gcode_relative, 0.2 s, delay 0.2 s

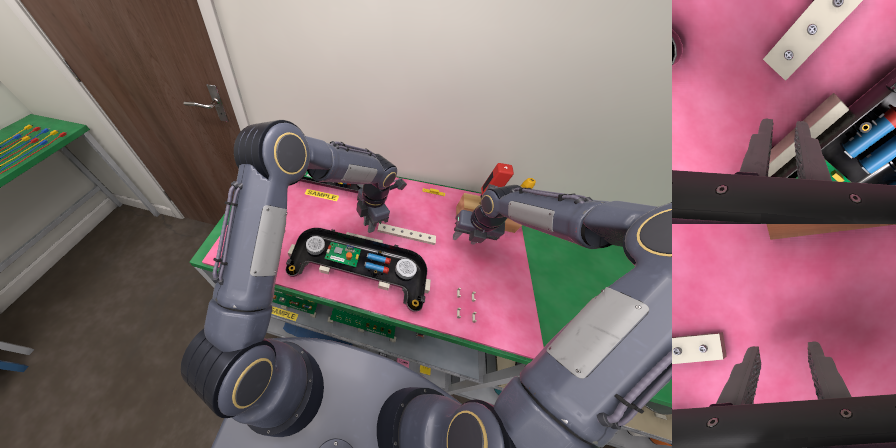R 575 -231 73, 23 0 -97, -1 -100 0, 43. L 542 60 68, 0 1 -100, -78 -62 0, 20. Base. Camera 45 21 716, 58 17 -80, 29 -96 0

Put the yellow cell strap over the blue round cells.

T1 G91 G1 X-11.9 Y-18.9 Z-3.0 A-0.1 B3.6 C-0.2 S42.6
T2 G91 G1 X14.2 Y-38.6 Z-5.5 A0.1 B-0.3 C2.2 S19.7
